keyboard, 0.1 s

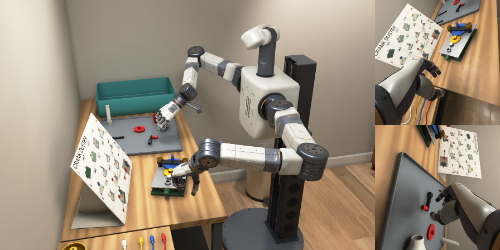R -153 849 1651, -56 80 21, -41 -5 -91, 20, tips 15 22 124, 16 71 126, 7 44 74, -10 40 66, -22 39 60. L -20 794 1058, 0 100 0, 78 1 -63, 40, tips 15 -20 124, 23 -75 125, 6 -75 125, -10 -41 65, -22 -39 59. Base. Camera 926, -1 45 89, 100 2 0

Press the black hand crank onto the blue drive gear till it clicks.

R> d3 f1 w1 q3 j2 x1
